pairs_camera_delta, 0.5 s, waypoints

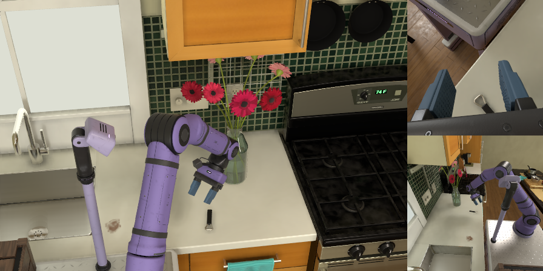R -11 208 1869, -46 89 -6, -80 -39 46, 56. Camera 1500, -1 -79 -62

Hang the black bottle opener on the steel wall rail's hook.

position x=+18 y=+54 z=+128 rotation rx=+1.8 ry=-22.2 rz=-23.2
